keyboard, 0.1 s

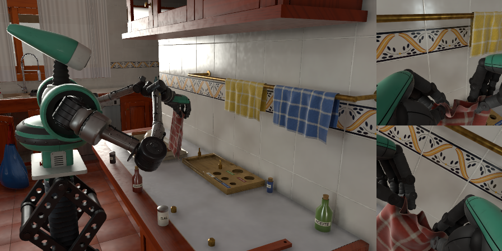R -33 291 1428, 13 91 39, 78 -34 53, 0, tips 14 44 124, 22 53 126, 4 50 125, -13 47 122, -28 49 109. L -67 275 1497, 43 73 -54, -90 34 -26, 0, tips 16 -53 119, 24 -59 127, 3 -52 125, -13 -49 122, -28 -51 109. Base. Camera 591, 0 23 97, 100 1 0

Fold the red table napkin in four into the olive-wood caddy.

R> d1 r1 w4 l1 L> d1 w4
